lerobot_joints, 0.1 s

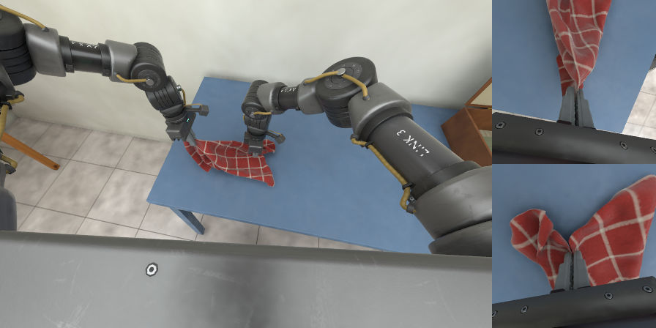R joints 82 -9 -125 58 -56 10 -103, 555 -12 25, 0 0 -100, -100 7 0, 2. L joints 96 30 -121 98 -54 6 60, 524 210 131, -2 -15 -99, -99 13 0, 2. Torso joints 778. Base. Head 3 60. Camera 117 4 697, 50 3 -87, 5 -100 0
{"right_j1.pos": 81.7, "right_j2.pos": -8.8, "right_j3.pos": -125.3, "right_j4.pos": 58.1, "right_j5.pos": -56.2, "right_j6.pos": 9.8, "right_j7.pos": -103.5, "right_grip.pos": 2, "left_j1.pos": 96.3, "left_j2.pos": 29.7, "left_j3.pos": -121.3, "left_j4.pos": 98.2, "left_j5.pos": -53.8, "left_j6.pos": 5.7, "left_j7.pos": 60.3, "left_grip.pos": 2, "t1.pos": 778.0, "forward.pos": 0.0, "left.pos": 0.0, "turn_left.pos": 0.0, "pan.pos": 2.9, "tilt.pos": 60.1}

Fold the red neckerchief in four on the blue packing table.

{"right_j1.pos": 84.3, "right_j2.pos": -7.3, "right_j3.pos": -123.6, "right_j4.pos": 62.5, "right_j5.pos": -57.8, "right_j6.pos": 9.4, "right_j7.pos": -101.8, "right_grip.pos": 0, "left_j1.pos": 96.5, "left_j2.pos": 29.1, "left_j3.pos": -121.3, "left_j4.pos": 98.1, "left_j5.pos": -54.3, "left_j6.pos": 5.9, "left_j7.pos": 60.7, "left_grip.pos": 0, "t1.pos": 778.2, "forward.pos": -0.1, "left.pos": 0.0, "turn_left.pos": 0.0, "pan.pos": 2.9, "tilt.pos": 60.1}
